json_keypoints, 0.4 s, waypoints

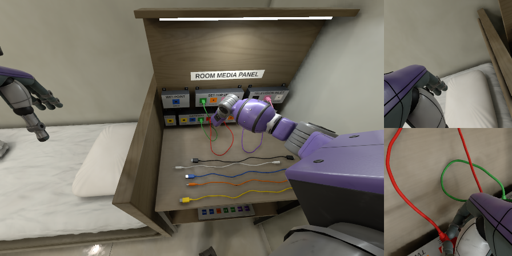R 549 -452 868, 40 -72 -56, 22 67 -71, 1, tips 18 34 107, 19 56 108, 6 45 62, -10 43 55. L 467 153 1188, 0 0 -100, -100 0 0, 96, tips 15 12 123, 21 -106 124, 4 -106 125, -13 -107 122. Base. Head -27 46. Camera 129 -36 1377, 62 -31 -72, -45 -89 0
{"right": {"points": [500.5, -364.8, 935.0, 546.3, -458.8, 875.2, 550.9, -444.7, 860.4], "thumb": [18.0, 34.4, 106.6], "index": [18.7, 55.9, 108.0], "middle": [6.1, 44.8, 62.4], "ring": [-10.0, 43.1, 55.5]}, "left": {"points": [466.9, 153.3, 1307.6, 409.2, 152.9, 1187.5, 525.2, 152.9, 1187.7], "thumb": [15.1, 12.0, 123.1], "index": [21.1, -105.7, 124.2], "middle": [4.0, -106.2, 125.3], "ring": [-12.5, -106.9, 121.5]}, "base": [0.0, 0.0, 0.000], "head": [-0.467, 0.799]}

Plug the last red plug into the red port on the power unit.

{"right": {"points": [500.1, -365.6, 935.1, 545.5, -461.1, 877.2, 551.3, -444.2, 859.3], "thumb": [18.0, 31.9, 106.6], "index": [18.7, 58.8, 107.9], "middle": [6.1, 44.6, 62.7], "ring": [-9.9, 42.4, 56.1]}, "left": {"points": [468.0, 152.8, 1307.4, 410.2, 152.5, 1187.3, 526.2, 152.5, 1187.4]}, "base": [0.2, -0.1, 0.000]}
